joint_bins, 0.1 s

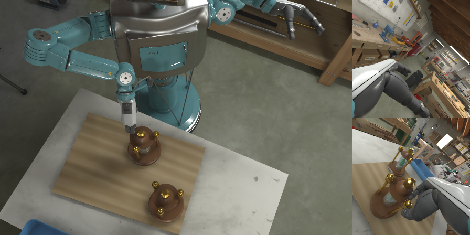R joints 144 38 -124 131 76 -71 103, 461 -164 170, 0 0 -100, 98 -19 0, 17, tips 15 25 125, 15 69 126, 6 44 72. L joints 38 132 20 134 -102 94 3, 382 423 499, 96 22 -15, 25 -94 23, 96, tips 15 12 123, 21 -106 124, 4 -106 125. Torso joints 250. Camera 1025 -99 1437, -41 7 -91, 16 99 0

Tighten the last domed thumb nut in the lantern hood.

128 128 128 128 128 128 128 45 128 128 128 128 128 128 128 128 129 127 128 128 128 128 128 128 255 128 128 128 128 128 128 128 128 128 128
